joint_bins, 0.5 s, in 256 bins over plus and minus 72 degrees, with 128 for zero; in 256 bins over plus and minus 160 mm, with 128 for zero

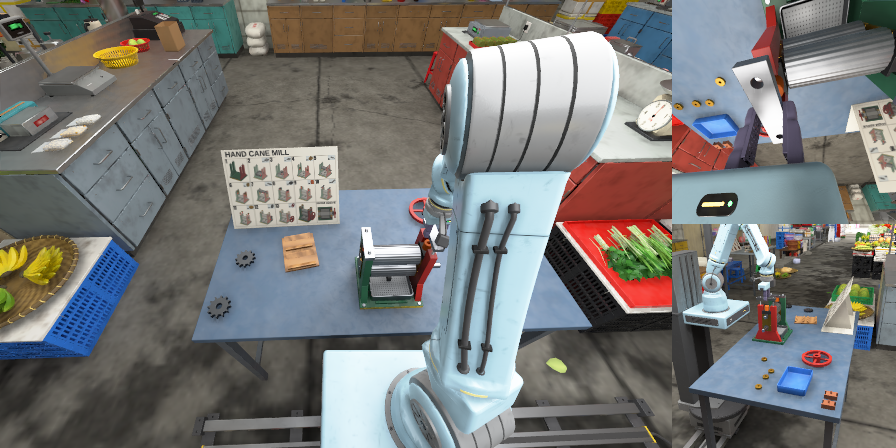R joints -23 19 -39 126 7 47 -43, 431 -60 264, 0 0 -100, -4 100 0, 25. Torso joints 595. Base. Head 0 49. Camera 18 184 780, 65 0 -76, 0 -100 0

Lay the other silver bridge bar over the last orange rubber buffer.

130 131 130 129 132 126 128 55 128 128 128 128 128 128
